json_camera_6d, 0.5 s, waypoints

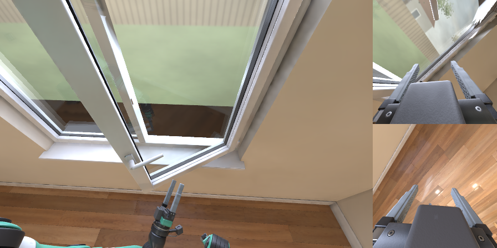R 100 557 636, 0 67 74, 54 62 -57, 80. L -38 251 593, 36 -87 34, 41 -18 -89, 77. Base. Camera 1828, 0 -67 -74
{"right": {"position": [0.100, 0.557, 0.636], "rotation": [0.840, -0.402, 0.364, 0.542, 0.622, -0.565], "gripper": 0.080}, "left": {"position": [-0.038, 0.251, 0.593], "rotation": [-0.839, -0.461, -0.288, 0.407, -0.183, -0.895], "gripper": 0.077}, "base": [0.000, 0.000, 0.000]}

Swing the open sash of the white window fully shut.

{"right": {"position": [0.100, 0.557, 0.636], "rotation": [0.840, -0.402, 0.364, 0.542, 0.622, -0.565], "gripper": 0.080}, "left": {"position": [-0.082, 0.194, 0.529], "rotation": [-0.961, 0.160, -0.225, 0.133, -0.444, -0.886], "gripper": 0.056}, "base": [0.000, 0.000, 0.000]}
